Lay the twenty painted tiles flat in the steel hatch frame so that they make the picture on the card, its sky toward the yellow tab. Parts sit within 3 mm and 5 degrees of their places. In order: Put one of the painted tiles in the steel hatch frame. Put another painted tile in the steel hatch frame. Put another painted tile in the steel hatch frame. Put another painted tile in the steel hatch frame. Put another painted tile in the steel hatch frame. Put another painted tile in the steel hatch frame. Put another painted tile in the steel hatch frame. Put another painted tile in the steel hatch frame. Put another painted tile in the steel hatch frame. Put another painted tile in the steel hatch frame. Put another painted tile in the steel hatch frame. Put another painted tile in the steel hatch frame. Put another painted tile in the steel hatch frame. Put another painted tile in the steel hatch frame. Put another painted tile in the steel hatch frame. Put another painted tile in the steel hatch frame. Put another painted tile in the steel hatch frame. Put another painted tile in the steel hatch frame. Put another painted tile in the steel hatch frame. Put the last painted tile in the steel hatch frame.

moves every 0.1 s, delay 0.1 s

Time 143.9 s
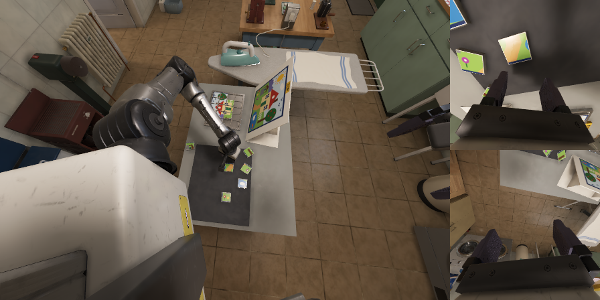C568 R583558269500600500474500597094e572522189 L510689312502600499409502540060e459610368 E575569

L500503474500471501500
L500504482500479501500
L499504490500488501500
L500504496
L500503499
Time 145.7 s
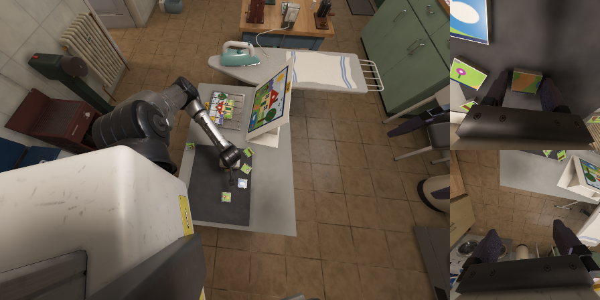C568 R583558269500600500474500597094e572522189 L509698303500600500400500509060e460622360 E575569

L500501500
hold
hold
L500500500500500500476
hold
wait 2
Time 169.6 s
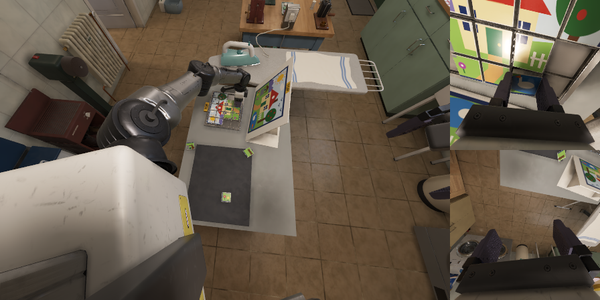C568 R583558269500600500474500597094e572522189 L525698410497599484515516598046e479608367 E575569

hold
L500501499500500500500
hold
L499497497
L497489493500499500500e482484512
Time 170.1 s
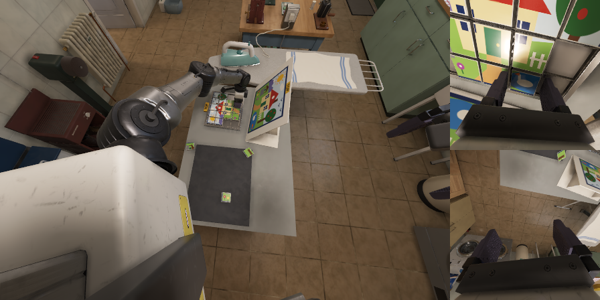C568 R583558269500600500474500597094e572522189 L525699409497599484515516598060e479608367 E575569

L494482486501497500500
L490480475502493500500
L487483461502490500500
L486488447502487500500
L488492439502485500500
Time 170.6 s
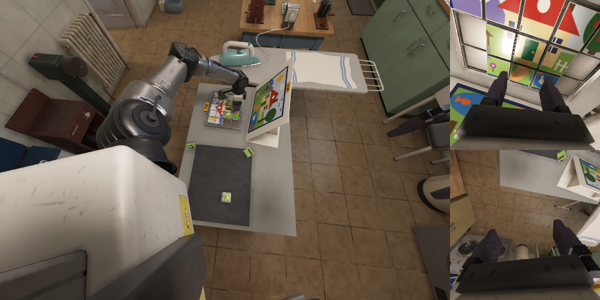C568 R583558269500600500474500597094e572522189 L521691397498599487504513599060e465597374 E575569

L493495434503484500500
L498498432503484500500
L504499432503484500500
L509500434502484500500
L516500435502484500500e516517495
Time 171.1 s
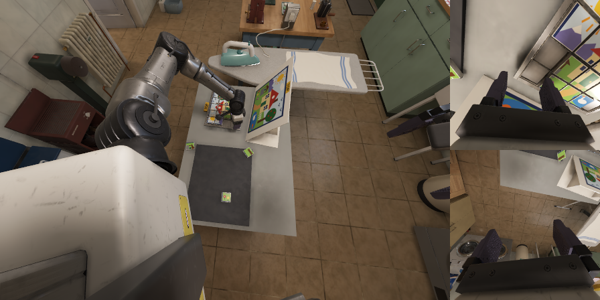C568 R583558269500600500474500597094e572522189 L520689360501600494474506596060e456592375 E575569

L522501437502484501500e524523492
L528502439503485501500
L530503443503485501500
L527504453502487501500
L522504466501490501500
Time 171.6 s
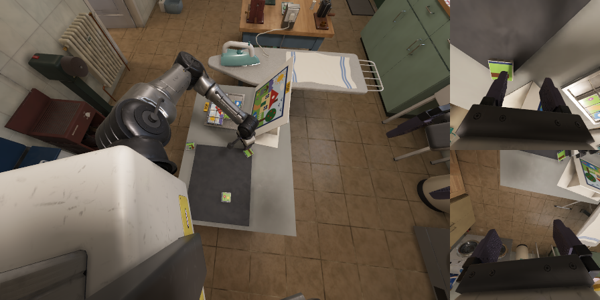C568 R583558269500600500474500597094e572522189 L533690331500600499450501587060e470607369 E575569

L514505481501494501500
L508505491
L502504497500499500500
L500503500
hold
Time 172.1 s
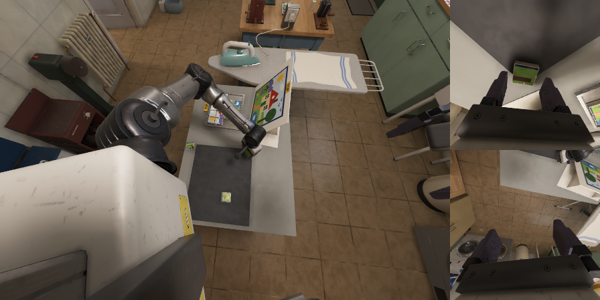C568 R583558269500600500474500597094e572522189 L537692325500600500445500583060e475611366 E575569

L500501500
L500501500
hold
hold
L500501500
L500506499500501500500
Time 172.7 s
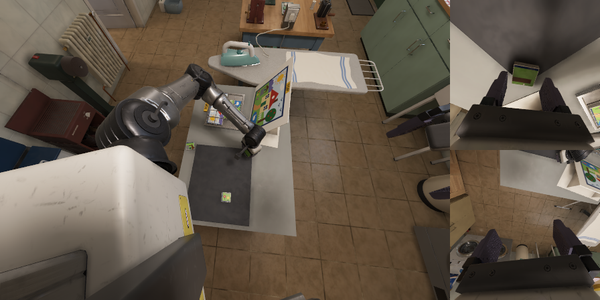C568 R583558269500600500474500597094e572522189 L537693326500600499445500583060e475612366 E575569

L500511499
L500513498501501500500
L500512500
L500509500
L500506500
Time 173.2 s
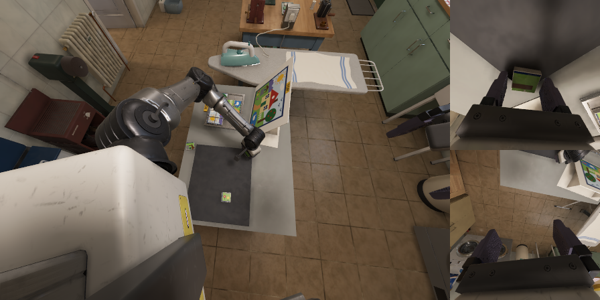C568 R583558269500600500474500597094e572522189 L537698325500600500446500584060e476614364 E575569

hold
hold
hold
L500500500500500500476
hold
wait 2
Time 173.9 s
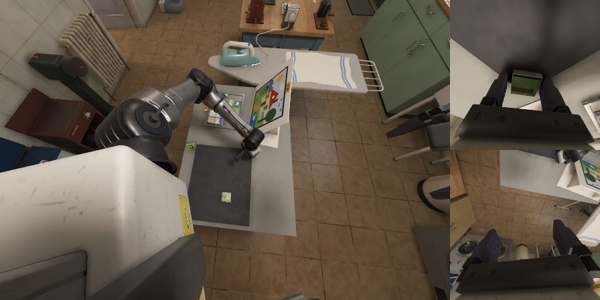C568 R583558269500600500474500597094e572522189 L537699325500600500446500584060e476615364 E575569

hold
hold
hold
hold
L499495502500501500500
L496487505499503500500
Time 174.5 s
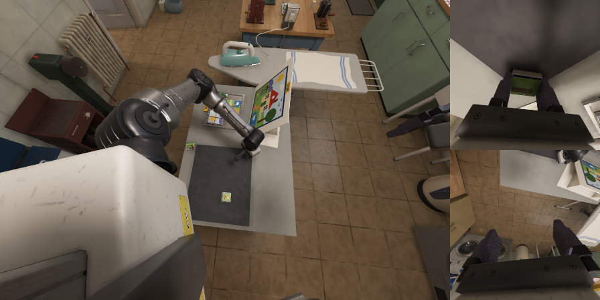C568 R583558269500600500474500597094e572522189 L537699325500600500446500584045e476615364 E575569

L490481514499509500500
L482479525499519499500
L476480536498528499500
L472482544497534500500
L472486549497537500500
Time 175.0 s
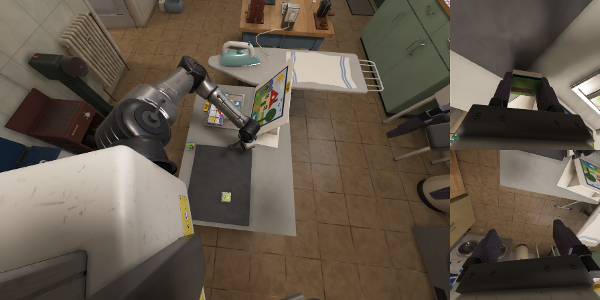C568 R583558269500600500474500597094e572522189 L529690336501600498474502596045e465601372 E575569

L473490552498538500500
L475492553498538500500
L478492555498538501500
L481493557498538501500
L485493558498538501500
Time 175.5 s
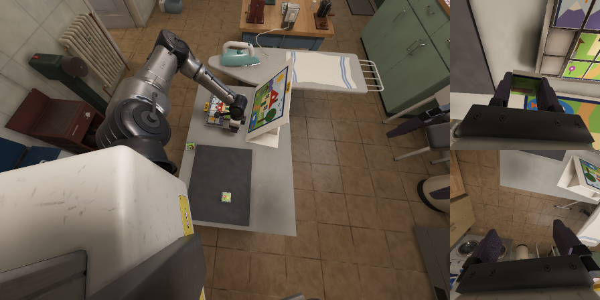C568 R583558269500600500474500597094e572522189 L517685360498600494533506594045e455588376 E575569

L488493558498538501500
L492493559498538502500
L495494560499538502500
L499495560499538502500e514504500
L502496560500538502500
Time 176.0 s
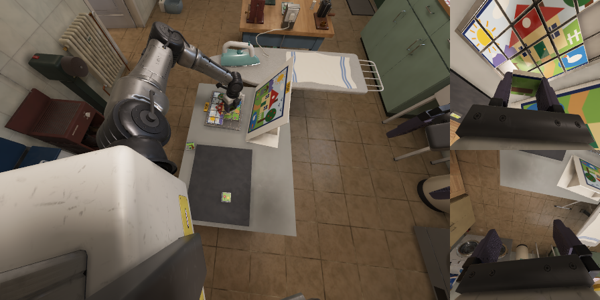C568 R583558269500600500474500597094e572522189 L511681394490599494587511548045e455585377 E575569

L506495560500538503500
L507497554501535503500
L508499544501530502500
L507501531501521501500
L504501518501512501500
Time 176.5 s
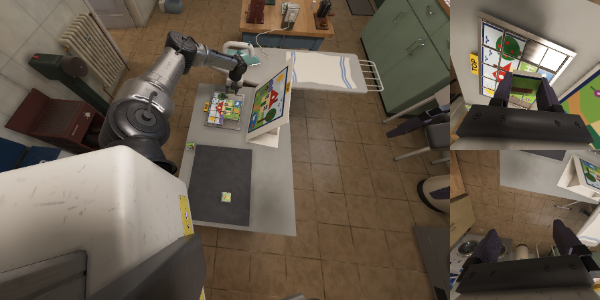C568 R583558269500600500474500597094e572522189 L513680419485599500599515496045e465591376 E575569

L502502508
L501503503
L500504501
hold
L500501499
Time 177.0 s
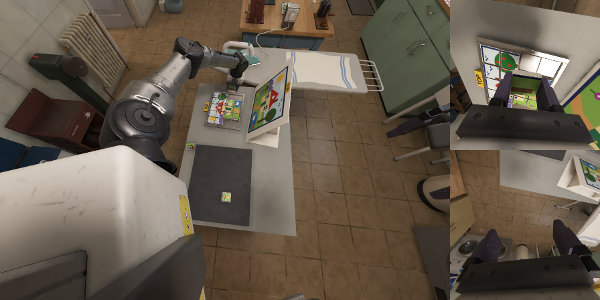C568 R583558269500600500474500597094e572522189 L514681424484599503598516486045e470594374 E575569

hold
hold
hold
R500502500e500503500 L500502500e501501500
R500509500e500509500 L500509500e501508500
R500518500e500517500 L500517500500501500500e502516500
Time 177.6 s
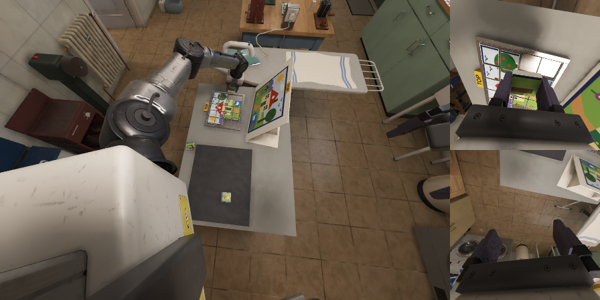C568 R583558269500600500474500597094e572523189 L514681424484599503598516486045e470594374 E575569

R500524500e500522500 L500524499e502522499
R500524500e501523500 L500524500e502524499
R500521500e500521500 L500521500e501522500
R500514500e498517500 L500514500e498516502
R500506500
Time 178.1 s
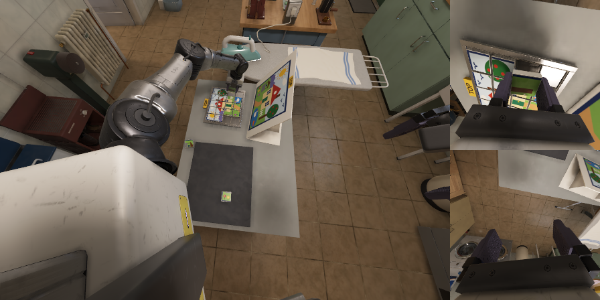C569 R580564270500600500474500597094e570528189 L511687424484599503598516485045e467599375 E575569

L500500501
hold
hold
hold
L501504500
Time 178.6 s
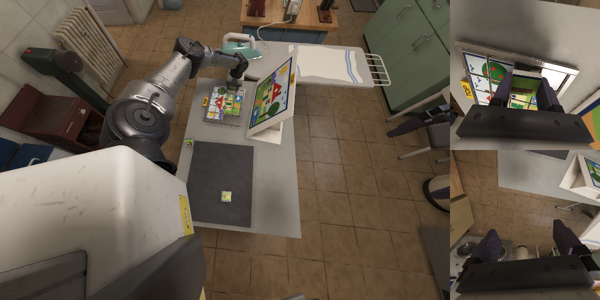C568 R579557270500600500474500597094e568522190 L509680424484599503598516485045e466593375 E575569

L501508500499499500500
L501511499
L499510500
L499507501
L499505501
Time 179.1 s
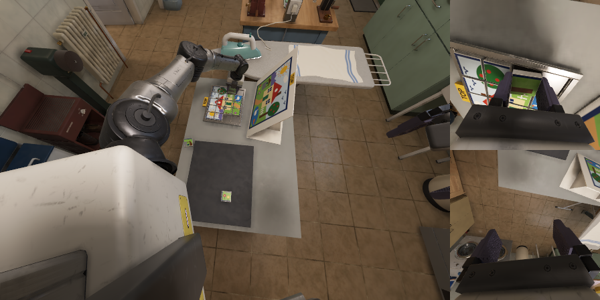C568 R579557270500600500474500597094e568522190 L510685424484599502598516486045e468596374 E575569

L500503500
L500503500
hold
hold
L500503500500500501515
hold
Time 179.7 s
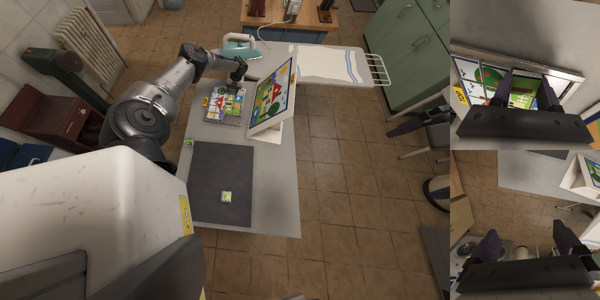C568 R579558270500600500474500597094e568522190 L510685424485599502598515486045e469597373 E575569

hold
L500503499500500500500
hold
hold
hold
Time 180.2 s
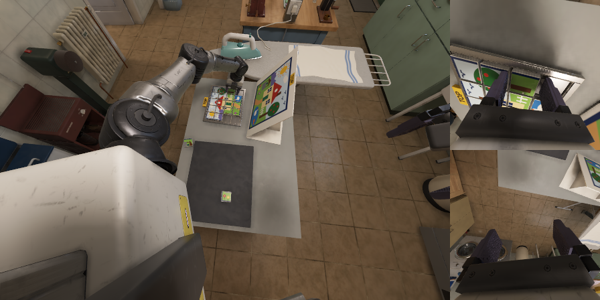C568 R579557270500600500474500597094e568522190 L510686425485599502598516486060e469597373 E575569

hold
R500498500 L499499499
R500491500e500492500 L499492499e500491500
R500483500e500482500 L499483500e501482500
R500476500e500476499 L500475501e500476500
R500476500e500476500 L501476500e500476500
R500479499e500478500 L500479499e501479499
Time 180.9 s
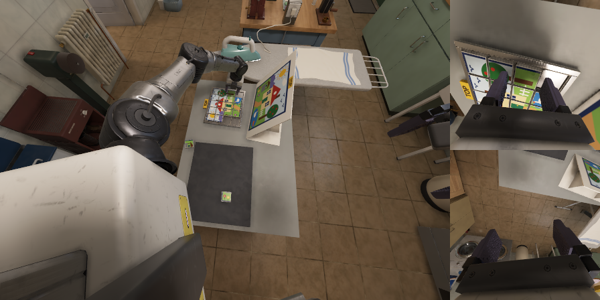C569 R580557270500600500474500597094e569520190 L511685424485599502598516486060e470596373 E575569

R500486500e500484500 L500486500e502485499
R500494500
hold
hold
hold
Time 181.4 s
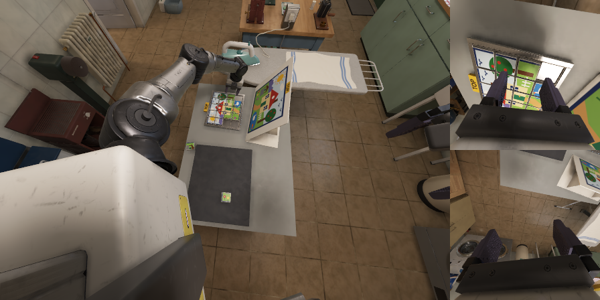C568 R583558269500600500474500597094e572522189 L514687424485599502598516486060e474598373 E575569

hold
L498502490500501500500
L496504479500504500500
L491504464500510499500
L487502452499516498500
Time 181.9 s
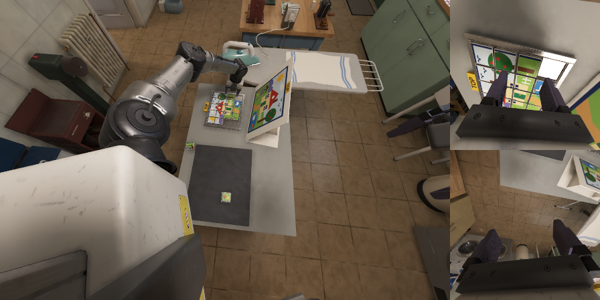C568 R583558269500600500474500597094e572522189 L513688418485599503597516482060e467594375 E575569

L482500442499520497500
L478500437498523497500
L474500435498524498500
L470500436498524498500
L466500439498524498500
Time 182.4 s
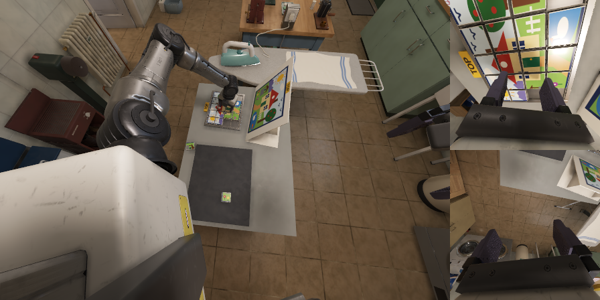C568 R583558269500600500474500597094e572522189 L504688391490599506586512451060e452585377 E575569

L462500441497524498500
L459501444497524498500
L456501446497524498500
L453502448497524498500
L450503451497524499500
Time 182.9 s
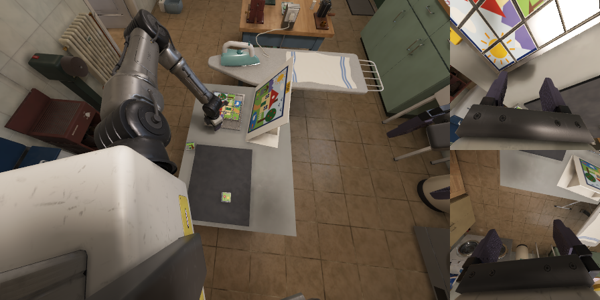C568 R583558269500600500474500597094e572522189 L483688359497600505555506416060e440575377 E575569

L447504455497524499500
L446505458497523499500
L453508466497520499500
L464510476498516500500
L480510487498510500500
